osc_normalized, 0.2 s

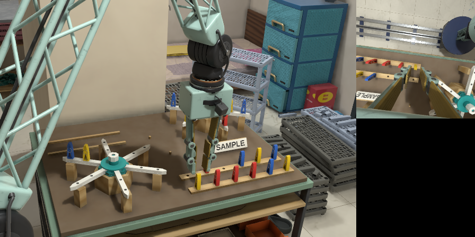R 350 -559 881, 0 1 -100, 0 100 1, 32. Base. Camera -568 -77 1538, 82 -36 -45, -39 -92 5

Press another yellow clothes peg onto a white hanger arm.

[-0.001, 0.002, -0.012, 0.004, -0.004, 0.005, 0.63, 0.000, 0.000, 0.000]
